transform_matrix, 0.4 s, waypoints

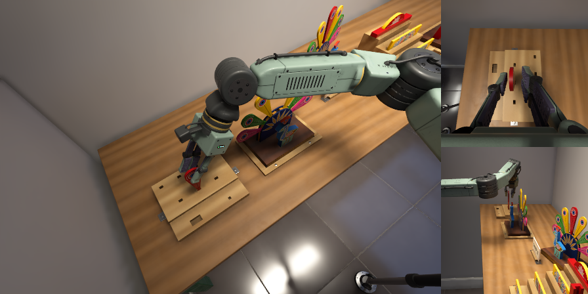R 790 199 138, 13 54 -83, 97 -24 0, 28. Base. Camera 541 300 602, 44 -35 -83, -72 -68 -9
matrix: 0.195 0.972 0.133 0.790 0.807 -0.235 0.542 0.199 0.558 0.001 -0.830 0.138; gripper: 0.028
base: 0.000 0.000 0.000

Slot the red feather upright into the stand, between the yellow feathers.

matrix: 0.194 0.972 0.133 0.791 0.803 -0.235 0.548 0.203 0.564 0.000 -0.826 0.130; gripper: 0.027
